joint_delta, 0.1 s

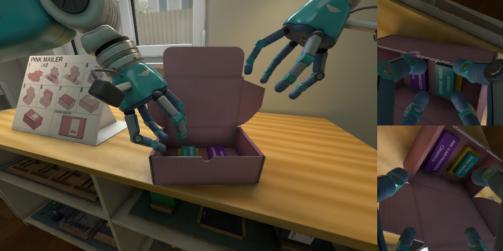R joints 59 50 -29 112 88 -95 -13, 453 -163 206, 11 43 -90, 19 88 44, 85, tips 0 -49 123, 49 0 123, 0 49 123, -49 0 123. L joints 65 39 -54 114 80 -77 37, 395 32 116, 0 -46 -89, -72 62 -32, 39, tips 0 27 123, 27 0 123, 0 -26 123, -26 0 123. Torso joints 353. Base. Head 0 24. Camera 170 0 237, 91 0 -41, 0 -100 0

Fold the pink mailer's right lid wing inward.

R515484494409479523377501t500500500i501500500m500501500r500500500 L496488487491485504501501t500500500i500500499m500500500r500500500 B500500500
